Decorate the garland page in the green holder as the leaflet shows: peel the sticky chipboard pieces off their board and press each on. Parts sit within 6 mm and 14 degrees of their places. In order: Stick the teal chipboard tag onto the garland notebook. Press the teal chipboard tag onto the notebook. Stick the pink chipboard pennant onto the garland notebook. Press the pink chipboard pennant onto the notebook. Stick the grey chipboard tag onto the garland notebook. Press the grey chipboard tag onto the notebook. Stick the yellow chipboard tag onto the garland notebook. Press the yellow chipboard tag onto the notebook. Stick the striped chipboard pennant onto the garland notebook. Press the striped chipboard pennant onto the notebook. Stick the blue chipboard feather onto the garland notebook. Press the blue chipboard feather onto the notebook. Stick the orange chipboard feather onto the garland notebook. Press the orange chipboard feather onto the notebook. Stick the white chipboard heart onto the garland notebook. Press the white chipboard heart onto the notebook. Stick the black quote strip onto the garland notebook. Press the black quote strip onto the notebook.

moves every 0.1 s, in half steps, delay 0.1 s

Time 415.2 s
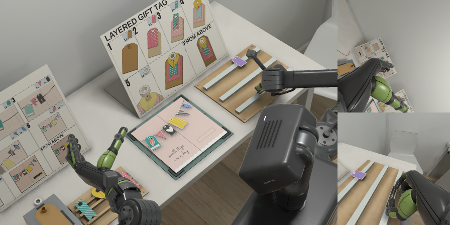C550 R561839566469589533573500568016t518525606i517569608m506544574r490540566l478539560e628784513 L449736434504495600596473495096t515512623i521394624m504394625r487393622l472396602e437789350

hold
R500498498
hold
Rt500500501i500501502
Rt500494509i498508511
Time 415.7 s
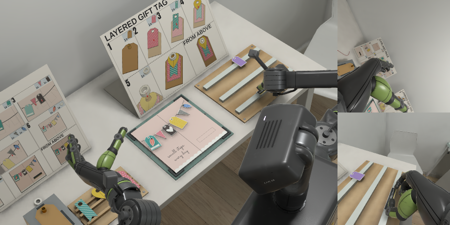C550 R561839566469589533573500568016t518525606i517569608m506544574r490540566l478539560e630784512 L449736434504495600596473495096t515512623i521394624m504394625r487393622l472396602e437789350

Rt502481517i498522517
Rt498469516i498529513
Rt499472508i500523505
Rt497482500i501513499
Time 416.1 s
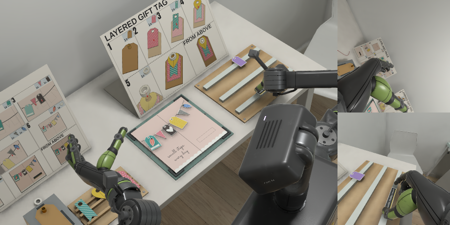C550 R561839566469589533573500568055t517500625i514596625m506544574r490540566l478539560e629784512 L449736434504495600596473495096t515512623i521394624m504394625r487393622l472396602e437789350

Rt498492498i501506499
hold
hold
Rt500501500i500499500
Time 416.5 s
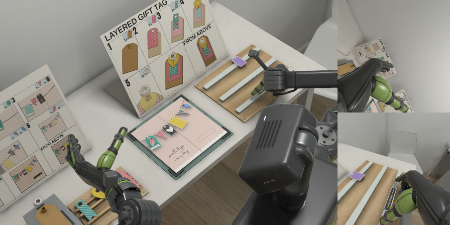C550 R561839566469589533573500568071t515488623i515604624m506544574r490540566l478539560e629784512 L449736434504495600596473495096t515512623i521394624m504394625r487393622l472396602e437789350

R500508498t500510501i500495501
R502518498t500509501i500495501
R502520498t500507501i500498500
R500516498
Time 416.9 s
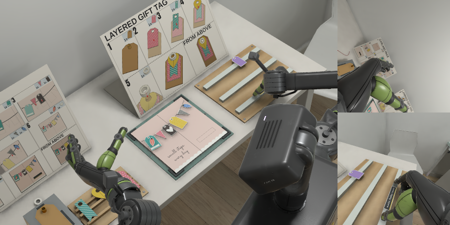C550 R562842566469589533573500568058t515497624i516595627m506544574r490540566l478539560e629784512 L449736434504495600596473495096t515512623i521394624m504394625r487393622l472396602e437789350

R498508498500498500500
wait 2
R500500500i499506498
Rt500516501i500491501m500500498r500500498l501500499
R500502500t501534499i501473501m500500497r500500497l501500497
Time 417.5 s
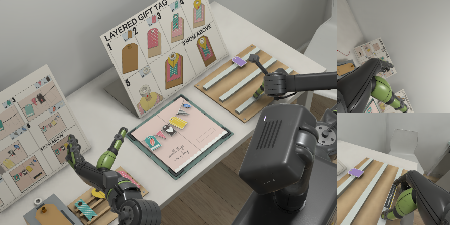C550 R561844566469589533573500569056t516498625i515594627m506544574r490540566l478539560e629784513 L449736434504495600596473495096t515512623i521394624m504394625r487393622l472396602e437789350

R500506500t501545494i502460497m500500497
Rt500533494i502469497m500500497r500500497l501501497
Rt499520496i501485497m500500497r500500497l501501497
Rt498511498i500495498m500500497r500500497
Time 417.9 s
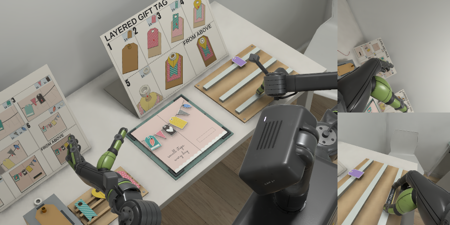C550 R562843566468589534573500569031t518515626i516577629m506544571r490540563l479539557e629784513 L449736434504495600596473495096t515512623i521394624m504394625r487393622l472396602e437789350

Rt498501499i499504498m500500497r500500497l500500498
Rt498494500i498508499m501500497r500501497l500500498
R502504500t498492500i498510499m501500497l500500498
R502500498t498490500i498511499l500501499
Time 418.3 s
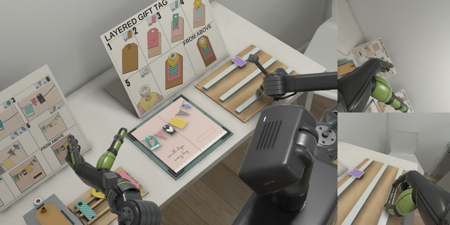C550 R561843566469589534573499569032t517516625i517582628m506544567r490540559l479540554e629784513 L449736434504495600596473495096t515512623i521394624m504394625r487393622l472396602e437789350

Rt499490500i499507498m499500500r499501500l500501500
Rt499489499i499508498m499500509r500499507l500499506
Rr500499507
Rt499493499
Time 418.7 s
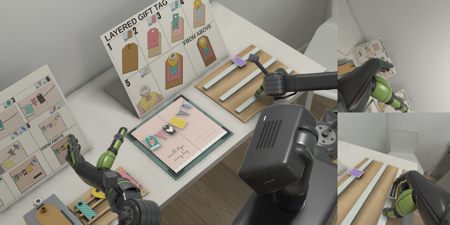C550 R562843566469589533573500569049t516504625i515592626m506544568r490541560l479540554e629784513 L449736434504495600596473495096t515512623i521394624m504394625r487393622l472396602e437789350

Rt499496500i500501500m500500502r500500502l500500502
Rt500498500
R498496498t500501500r500500501
R496496498i500499500
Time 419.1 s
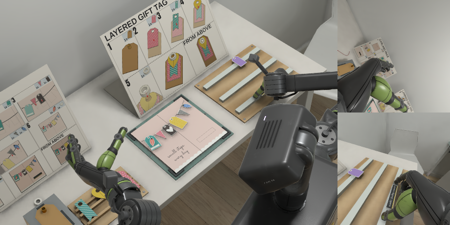C550 R562843566469589533573500569058t515497624i515596625m506544574r490540565l478539559e629784513 L449736434504495600596473495096t515512623i521394624m504394625r487393622l472396602e437789350

hold
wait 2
Rt500506500i500495500
hold
Rt500505500i500495500
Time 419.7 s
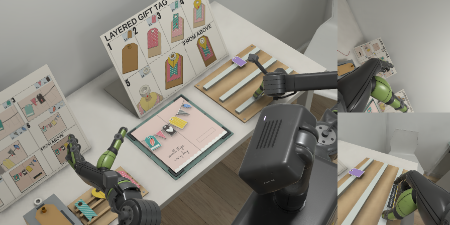C550 R561843566469589533573500569051t515501624i515592625m506544574r490540566l478539559e629783513 L449736434504495600596473495096t515512623i521394624m504394625r487393622l472396602e437789350

Rt500505500i500495500
Rt500505500i500495500
Rt500505500i500495500
Rt500501500i500499500
Rt500504500i500496500m500500499r500500499
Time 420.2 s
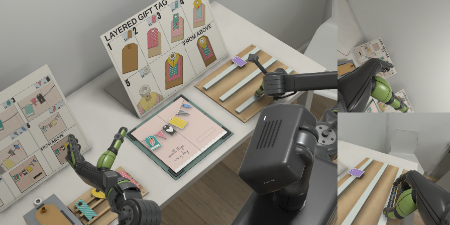C550 R561843566469589533573500569043t515507624i515586625m506544574r490540566l478539559e629783513 L449736434504495600596473495096t515512623i521394624m504394625r487393622l472396602e437789350

Rt500507500i500493500m500500497r500500497l501500497
hold
Rt500507500i500492500m500500497r500500497
Rt499507500i500493500m500500497r500500497l500500498
Ri500493500m500500497l500500498
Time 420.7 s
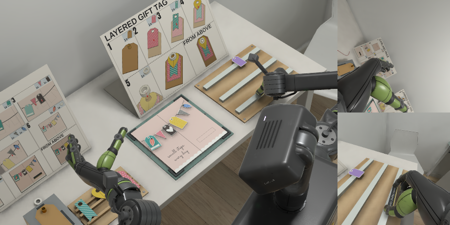C550 R561843566469589533573500569034t516513624i515581626m506544571r490540562l479539556e629783513 L449736434504495600596473495096t515512623i521394624m504394625r487393622l472396602e437789350

Rm501500497r500500497l500501498
Rt500506499i500494499m501500497r500501498l500501498
Rm500500497r500501498
R500498498l500501498
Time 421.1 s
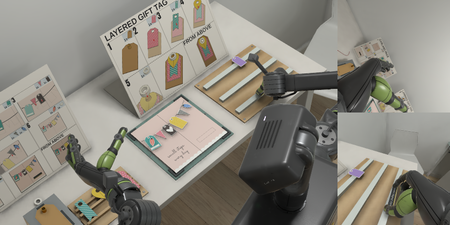C550 R561843566469589533573500569034t516513624i515580626m507544567r490540559l479540554e629783513 L449736434504495600596473495096t515512623i521394624m504394625r487393622l472396602e437789350

R500494498
R500488498m500501499r499501499
R498482496
R489474489
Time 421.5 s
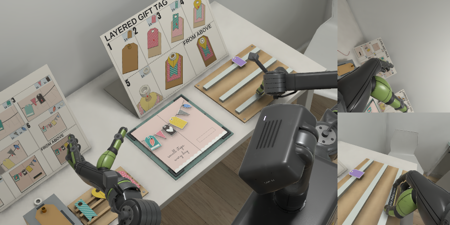C550 R561841566469589533573500569035t516513624i515580625m506544565r490541558l478541552e629784513 L449736434504495600596473495096t515512623i521394624m504394625r487393622l472396602e437789350

R478470480
R461476466
R445484451
R434492440
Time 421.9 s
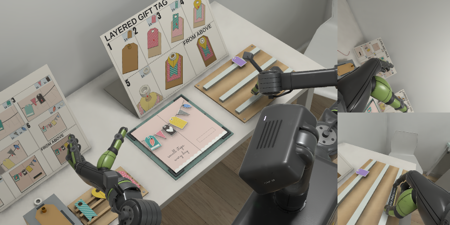C550 R555836560469589533573500569035t516513624i515580625m506545565r490541558l478541552e626783515 L449736434504495600596473495096t515512623i521394624m504394625r487393622l472396602e437789350

R428498434500502500500
R425502433
R425502433e392476550 Le500500498
R427500432
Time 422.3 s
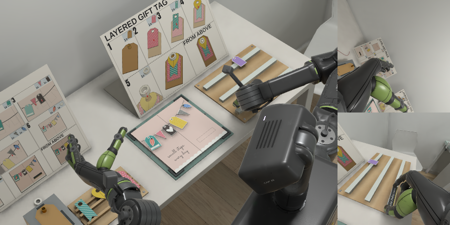C550 R539837546469589534573500568035t516513624i515580625m506545565r490541558l478541552e609779527 L449736434504495600596473495096t515512623i521394624m504394625r487393622l472396602e437789350

R427498432
R427502432
R430504436e378488509
R436508442498500500500e385482499
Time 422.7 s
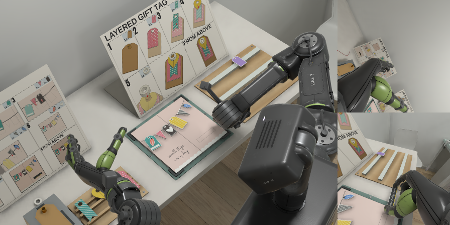C550 R522837532469589534573500568035t516513624i515580625m506545565r490541558l478541552e583775534 L448736434504495600596473495096t515512623i521394624m504394625r487393622l472396602e437789350

R447512451e401476491
R460514462e418478486
R473514472e447492489
R487508485e471500493
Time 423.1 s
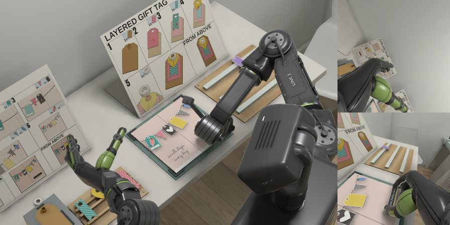C550 R511840522469589534574500568035t516513624i515580625m506545565r490541558l478541552e560771533 L448736434504495600596473495096t515512623i521394624m504394625r487393622l472396602e437789350

hold
hold
hold
hold
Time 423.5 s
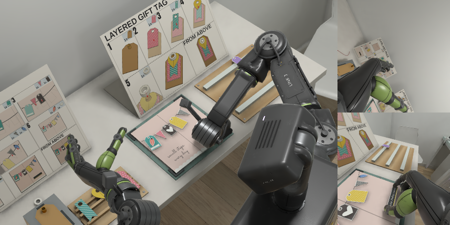C550 R510841521469589533574500568035t516513624i515580625m506545565r490541558l478541552e556771532 L448736434504495600596473495096t515512623i521394624m504394625r487393622l472396602e437789350

hold
hold
R502498500
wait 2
R505506506500504500500
R505514510500506500500
R505520508500504500500
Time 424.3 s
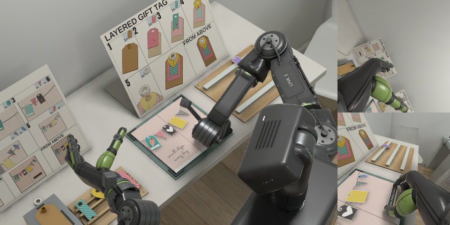C550 R510842522469589534574500567035t516513624i515580625m506545565r490541558l478541552e557771532 L448736434504495600596473495096t515512623i521394624m504394625r487393622l472396602e437789350

R504518504500502500500
R502510500
hold
hold
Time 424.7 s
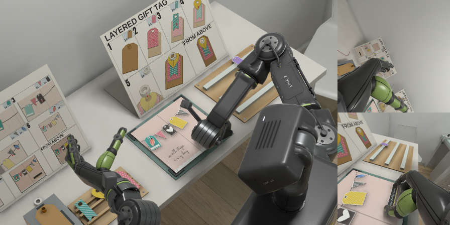C550 R511845523470589534576500565035t516512624i515580625m506545565r490541558l478541552e557773533 L448736434504495600596473495096t515512623i521394624m504394625r487393622l472396602e437789350

hold
R502500502t499504500i500496500m500500501r500501500l500500501
R502498502t499497501i500503501m500499504r500500503l500500502
R500498500t499489501i500512501m500498508l500499503
Rt500486500i500515500m500499508r500499507l501498506
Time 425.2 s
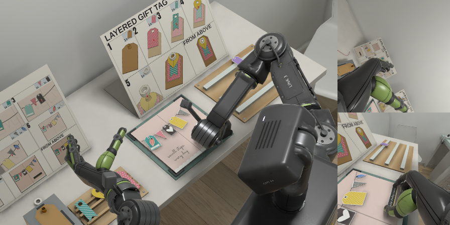C550 R511845523470589534576500566036t515512625i515581626m506544567r490541559l478541553e557773533 L448736434504495600596473495096t515512623i521394624m504394625r487393622l472396602e437789350

R502496500t500486499i500514499
R502488498t500494499i500505499r500499504l501499504
R497482494498500500500
R493478489496500502500t500501500
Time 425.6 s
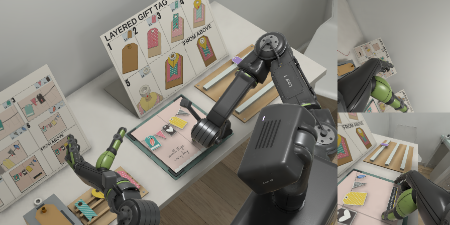C550 R510843523470589534576500566057t515497624i515596625m506543574r490540565l479539559e557772533 L448736434504495600596473495096t515512623i521394624m504394625r487393622l472396602e437789350

R486482483492498503500
R480490476488496503500
R475492474486496505500
R477494474486496505500
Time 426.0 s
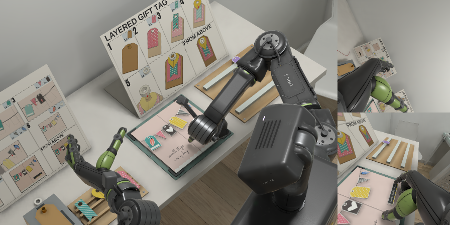C550 R507841519468591527574507567056t515498624i515596625m506543574r490540566l479539560e556771532 L448736434504495600596473495096t515512623i521394624m504394625r487393622l472396602e437789350

R480498476486496505500
R482504478488498503500
R489512487492498503500
R497518494
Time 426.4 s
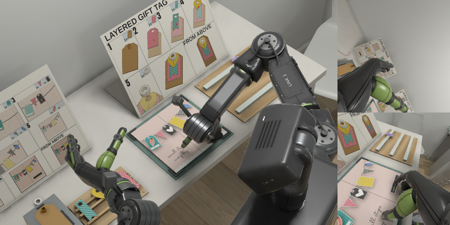C550 R502841513464592518573515567056t515498624i515596625m506543574r490540566l479539560e554771532 L448736434504495600596473495096t515512623i521394624m504394625r487393622l472396602e437789350

R502512500500500500500
hold
R502506500
Ri499500500
